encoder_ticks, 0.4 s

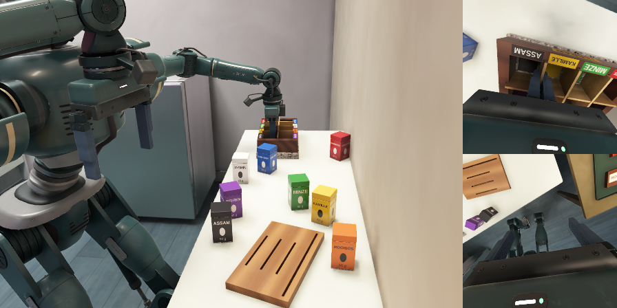R joints 130 50 -103 114 -59 97 -117, 366 -199 331, 0 0 -100, 0 -100 0, 110. L joints 115 103 -125 85 -95 79 3, 283 638 58, 0 1 -100, -32 95 0, 3. Torso joints 313. Base. Camera 775 -619 557, -43 82 -39, 89 45 -5
3530,2619,881,3345,1374,3152,715,110,3351,3220,630,3010,971,2942,2078,3,313,0,0,2048

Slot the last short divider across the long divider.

3530,2618,881,3344,1375,3153,716,110,3348,3212,625,3002,976,2940,2076,18,312,0,0,2048
